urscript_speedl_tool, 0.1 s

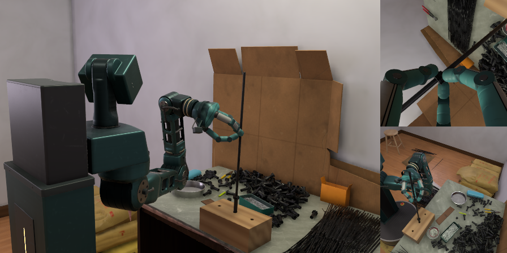R 153 239 1118, 86 51 -3, -24 45 86, 13, tips 0 -18 152, 6 4 147, -16 10 152. Camera 1303, 0 19 98, 100 -2 0

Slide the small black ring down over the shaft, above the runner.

speedl(in_tool([0.163, 0.097, 0.111, 0.00, 0.00, 0.00]), a=5)
rq_move(255)
set_thumb([0.000, 0.000, 0.000])
set_index([0.000, 0.000, 0.000])
set_middle([0.000, 0.000, 0.000])
